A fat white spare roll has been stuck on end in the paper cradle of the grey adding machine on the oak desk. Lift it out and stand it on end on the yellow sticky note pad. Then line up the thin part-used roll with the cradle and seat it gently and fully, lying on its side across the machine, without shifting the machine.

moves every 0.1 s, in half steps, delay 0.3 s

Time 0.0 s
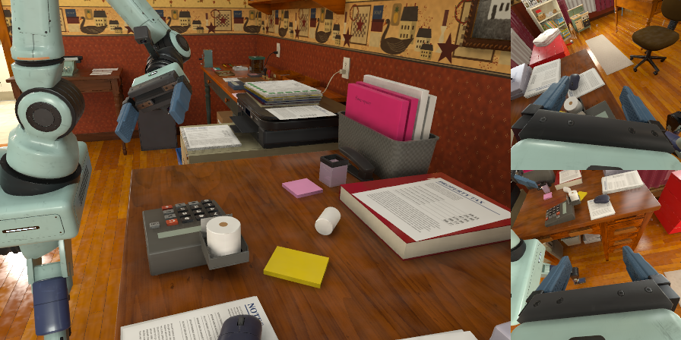C523 R364543314579557521525501403094e295477366 L458541390501542409408536516094e408463425

hold
L510504496503496503500
L528512489508490506500
L549522481515484511500
L565530475520478514500
L573536471524474519500
L571540469526470520500
L569542469528468520500
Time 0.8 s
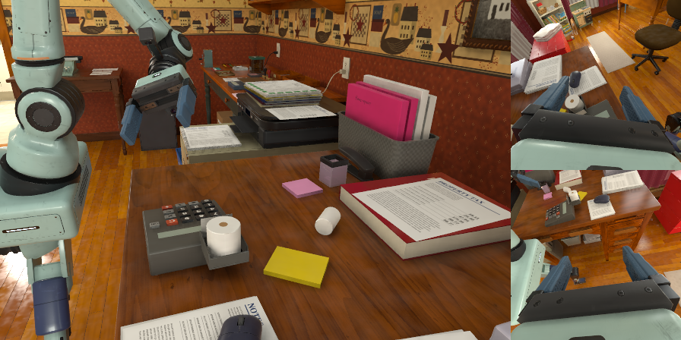C523 R364543314579557521525501403094e295477366 L461543389503546411407533513094e409463425

L563544469527468519500
L559546470528468520500
L556550472528468520500
L551554474528468520500
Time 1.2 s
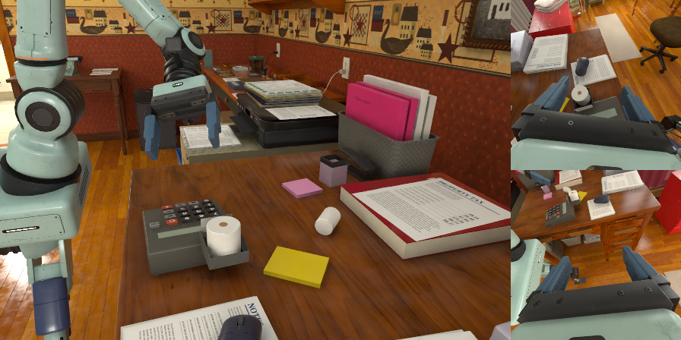C523 R364543314579557521525501403094e295477366 L473549384511559420402521502094e412464425

L547560478527468519486
L538564483527470519500
L529566488526472517500
L520558493522476516500
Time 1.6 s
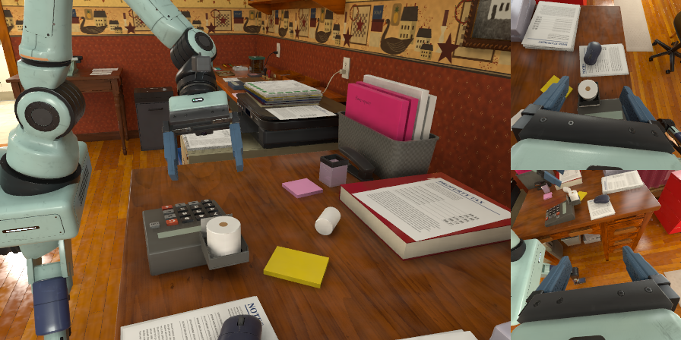C523 R364543314579557521525501403094e295477366 L482557379515571431401510489094e418465425

L513546497516480512500
L507530499
L503514500505494503500
hold
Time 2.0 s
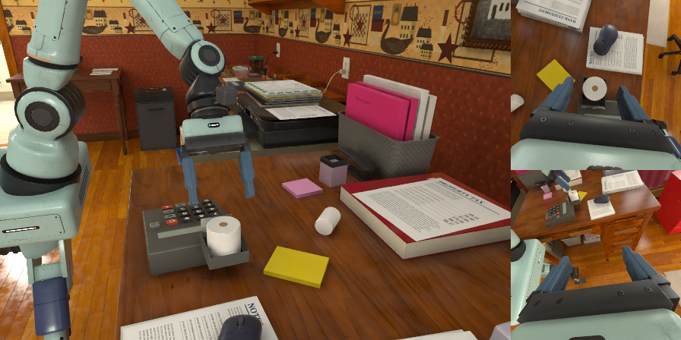C523 R364543314579557521525501403094e295477366 L488569376517584448404502472080e427468425

hold
L500500500
hold
hold
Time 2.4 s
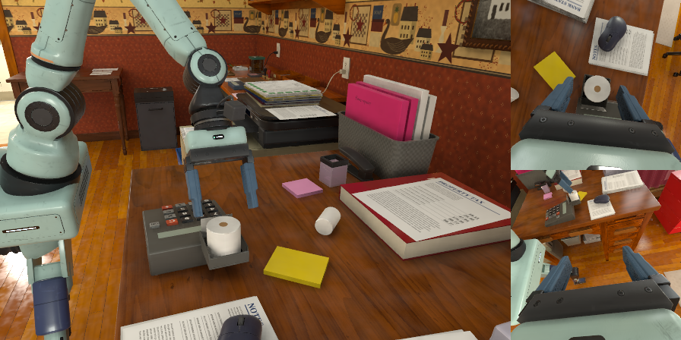C523 R364543314579557521525501403094e295477366 L489572376517586452406500466080e430469425

L499514498
L498526494
L496540490
L498546489
L498542489
L498534491
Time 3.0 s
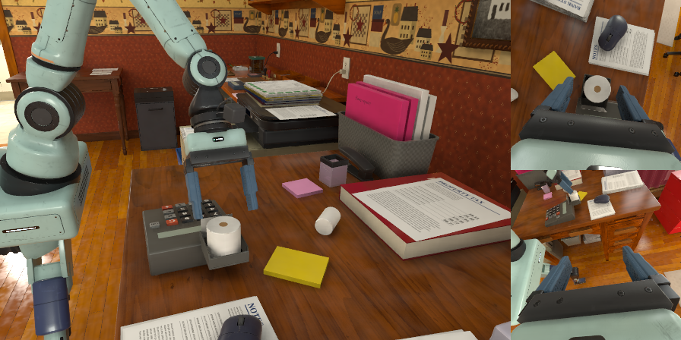C523 R364543314579557521525501403094e295477366 L489574376517586452406500466080e431470425

L499520496
hold
hold
L500500500500498500460
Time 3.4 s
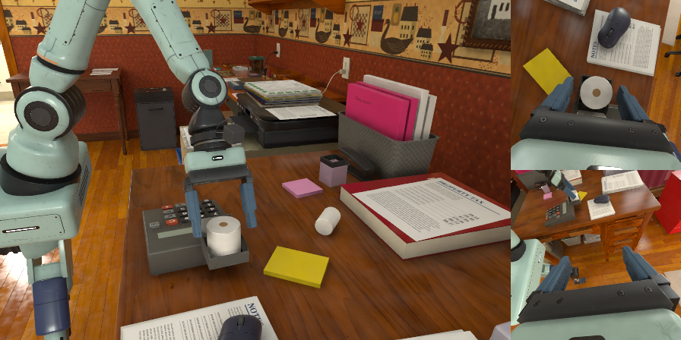C523 R364543314579557521525501403094e295477366 L489581374517586452406500466080e437473426

L500500500500498500460
L500500500500498500460
L500500500500500500460
L500500500500500500490
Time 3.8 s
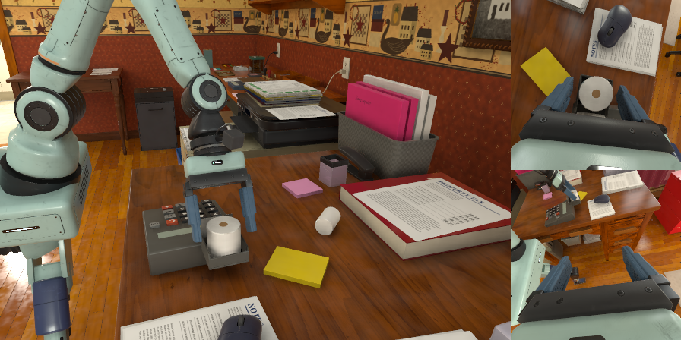C523 R364543314579557521525501403094e295477366 L489582374517586452406500466078e438474426

L500500500500500500490
L500500500500500500490
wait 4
L500484500
L500466500
L502444499
L506434500
L520430501500496500500
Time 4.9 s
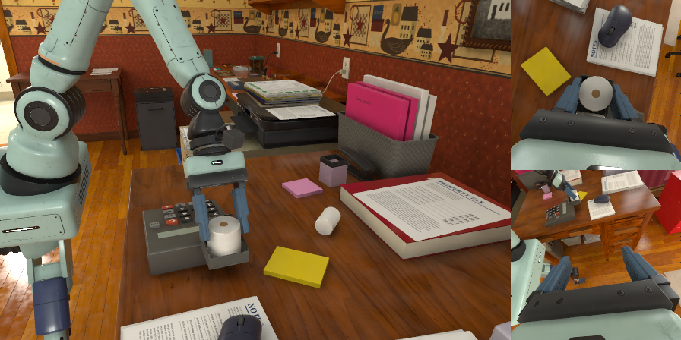C523 R364543314579557521525501403094e295477366 L489582374517586453406500466055e438473426

L535434504500492500500
L561450505500486500500
L580470510500482500500
L597498511500480500500
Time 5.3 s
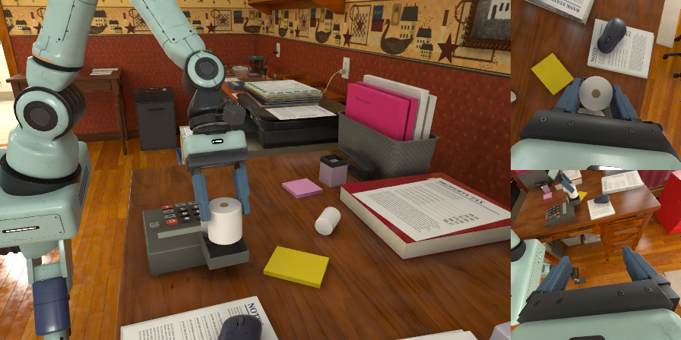C523 R364543314579557521525501403094e295477366 L490572374517586453406500465055e431470425

L603524511500478500500
L597548511499478498500e582548518
L586566510499478498500
L566576509499480498500
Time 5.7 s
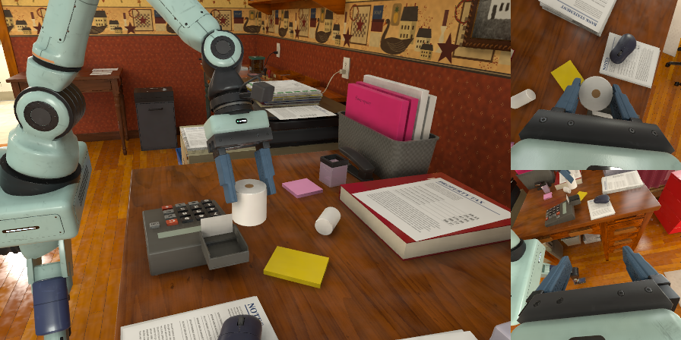C523 R364543314579557521525501403094e295477366 L502566375521586455410500457055e433471426

L549578505502482499500
L528568502502484499500
L514552501502488499500
L506530500
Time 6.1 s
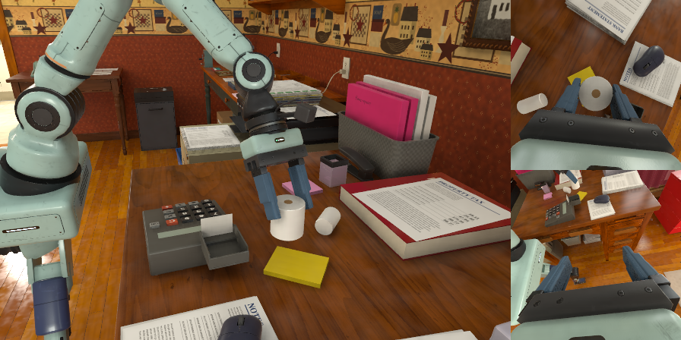C523 R364543314579557521525501403094e295477366 L517575377527586457416499446055e447480428

hold
L500504500
hold
hold
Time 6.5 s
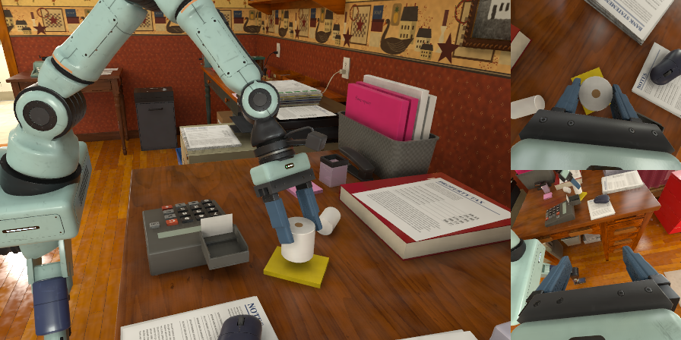C523 R364543314579557521525501403094e295477366 L521585378530586460420500440055e453485428

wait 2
L500506500
L500514500
L500520500497500500500
L500522500
L500518500
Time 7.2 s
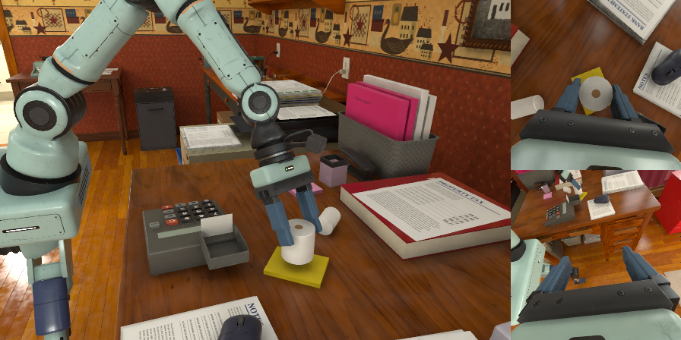C523 R364543314579557521525501403094e295477366 L521586378531586460420500440055e453485428

L500514500
hold
hold
L500502500
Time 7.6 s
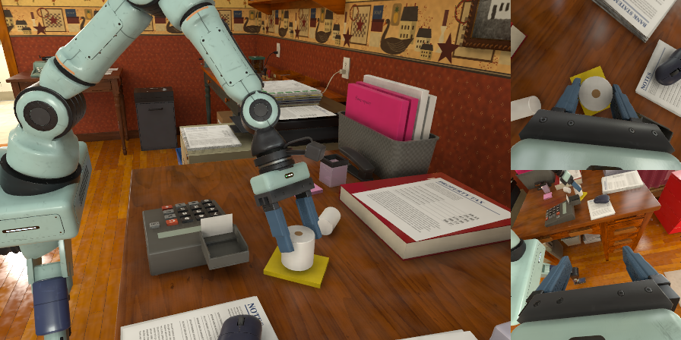C523 R364543314579557521525501403094e295477366 L521589378531586459420500440055e456487429

hold
hold
L500502500500500500525
hold
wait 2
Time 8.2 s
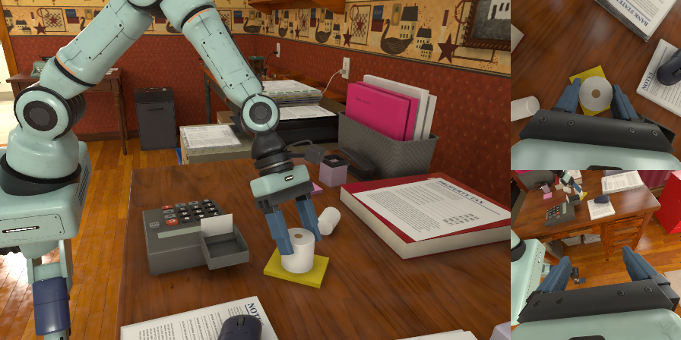C523 R364543314579557521525501403094e295477366 L521590378531586459420500440055e456488429

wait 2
L495482504
L494462511
L493440522500496500500
L501430534500492500500
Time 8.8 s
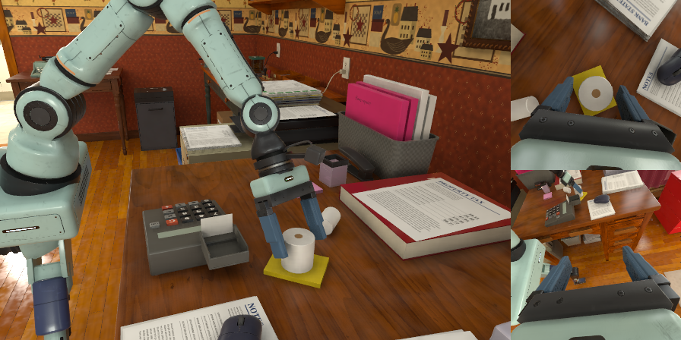C523 R364543314579557521525501403094e295477366 L521590378531586459420500440080e456488429

L517432549499484498500
L534442563499478498500
L551466580499472498500
L561488590497470497500
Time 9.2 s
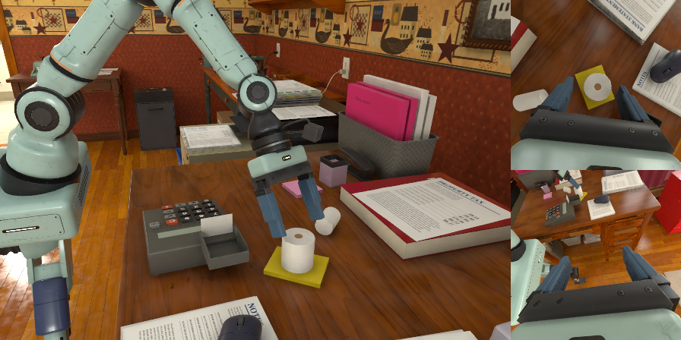C523 R364543314579557521525501403094e295477366 L520581382532586460422500437080e451483429

L566512594497468497500
L566530594497468497500e532528530
L557544580497468497500e538534531
L548554567497470497500
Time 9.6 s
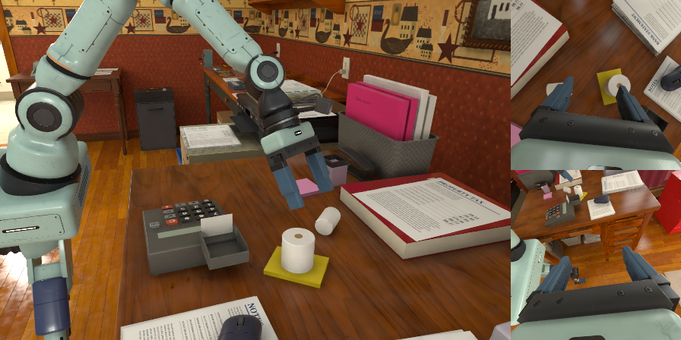C523 R364543314579557521525501403094e295477366 L528575395539585465433500426080e447480431

L532552546497476497500
L521544530499482498500
L509528513
L504514505
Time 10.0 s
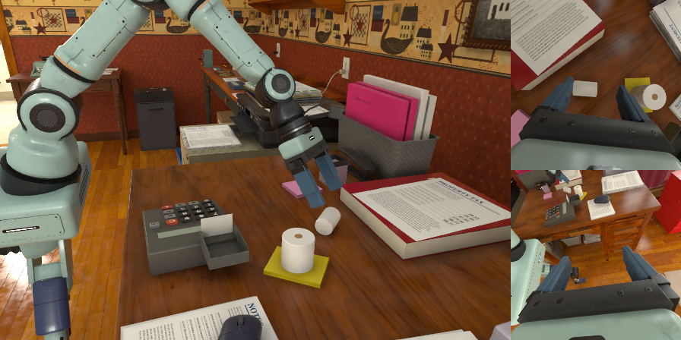C523 R364543314579557521525501403094e295477366 L538582408546584471447500415080e453485436

hold
hold
hold
hold
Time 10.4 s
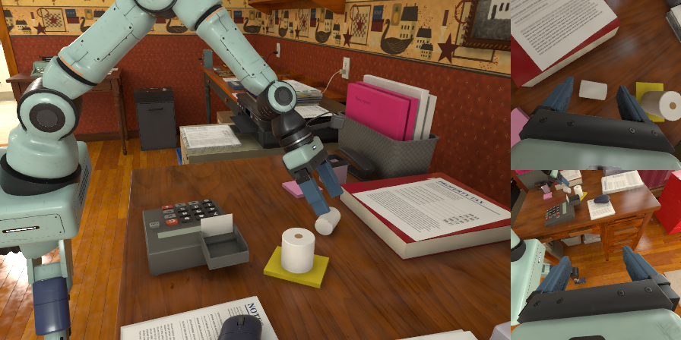C523 R364543314579557521525501403094e295477366 L539587411548584473452499412080e456488437

hold
L502508499
L504516499
L504522499
L507522499502500499500
L504520499
L504518499
hold
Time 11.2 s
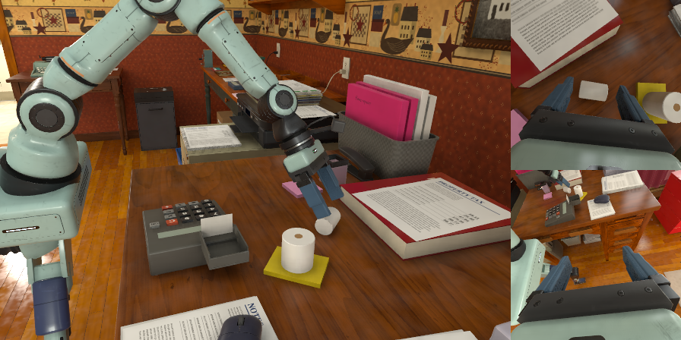C523 R364543314579557521525501403094e295477366 L540589411548584473452499412080e458490437

hold
hold
L500500500500500500460
L500500500500500500460
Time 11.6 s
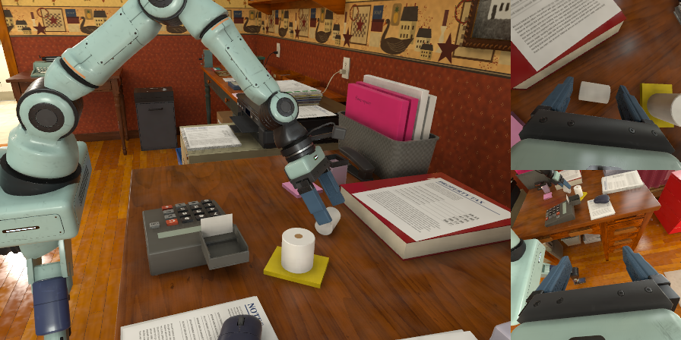C523 R364543314579557521525501403094e295477366 L541592411549583474452500412080e459492438

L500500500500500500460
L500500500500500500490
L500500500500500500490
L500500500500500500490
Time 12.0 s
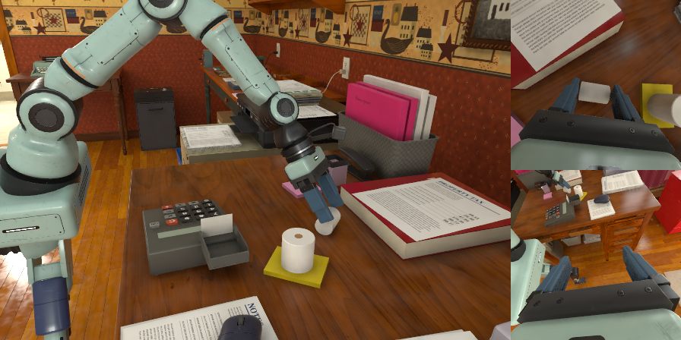C523 R364543314579557521525501403094e295477366 L541592411549583474452500412056e459492438

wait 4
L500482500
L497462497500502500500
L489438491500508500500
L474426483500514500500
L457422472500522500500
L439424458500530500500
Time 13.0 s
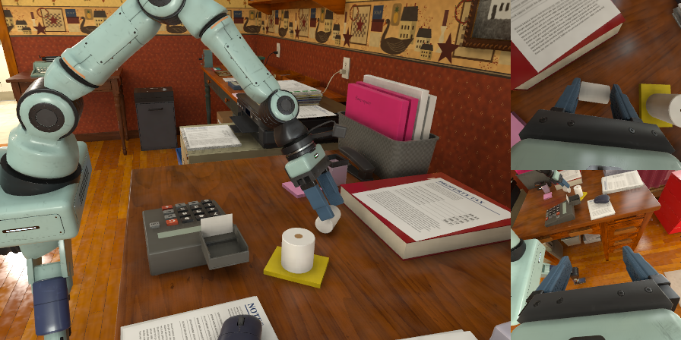C523 R364543314579557521525501403094e295477366 L541590410549583474452500412056e458490437

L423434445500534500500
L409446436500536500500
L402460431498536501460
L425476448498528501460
